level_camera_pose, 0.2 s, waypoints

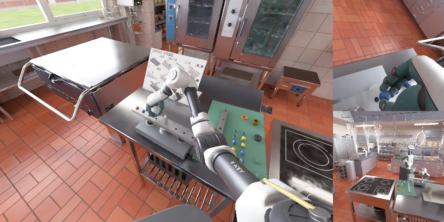R -54 494 492, 0 100 -1, -100 0 -8, 9, tips 14 36 124, 24 60 125, 5 59 125, -10 43 56, -22 42 51. Base. Head -17 44. Camera 622, 0 69 72, 100 0 0
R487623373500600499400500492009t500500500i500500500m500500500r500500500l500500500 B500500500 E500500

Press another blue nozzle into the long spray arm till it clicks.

R487625373494600499401494492000t503520492i498487495m500491496
